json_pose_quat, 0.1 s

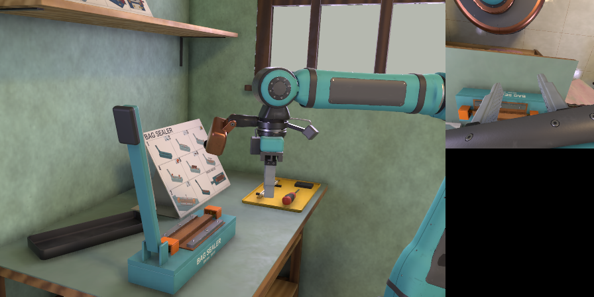R 287 238 1028, -1 1 -100, -56 83 1, 55. Camera -184 1004 1305, 61 -77 -21, -78 -63 3
{"arm": {"position": [0.287, 0.238, 1.028], "rotation": [0.002, 0.295, -0.955, -0.004], "gripper": 0.055}}

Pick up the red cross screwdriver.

{"arm": {"position": [0.315, 0.178, 1.014], "rotation": [0.000, 0.365, -0.931, 0.001]}}
